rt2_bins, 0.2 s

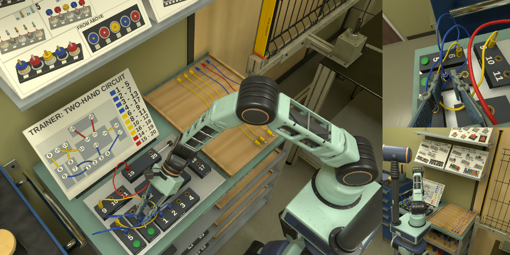R 433 443 68, 0 69 -73, 100 2 3, 23. Base. Camera -25 697 1208, 42 -44 -80, -71 -71 1

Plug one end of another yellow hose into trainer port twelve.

0 128 119 145 123 127 128 212 128 128 128
